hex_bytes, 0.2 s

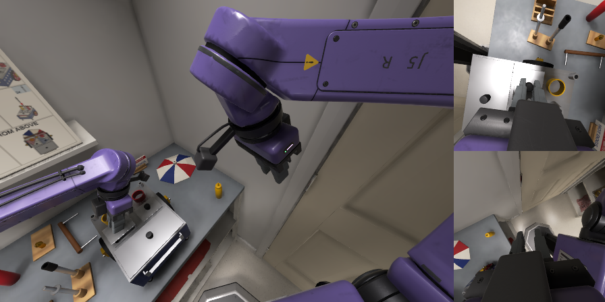R 94 232 192, 40 91 11, 56 -15 -81, 23. L -330 470 180, -25 91 -32, -79 0 62, 16. Base. Head -12 43. Camera 654, 0 68 73, 100 0 0

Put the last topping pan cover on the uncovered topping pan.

800800800800800800C1C7E47F583D76C78C7BDFFF800800800800800
